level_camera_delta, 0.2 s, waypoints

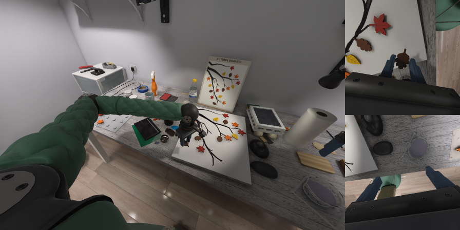R 559 358 199, 0 100 0, 93 0 -36, 110. L 69 551 405, -1 100 0, -80 0 -60, 35. Base. Head 21 41. Camera 1398, 0 66 75, 100 0 0

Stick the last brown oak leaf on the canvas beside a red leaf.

R500500500 L542508470500488499490 B500500500
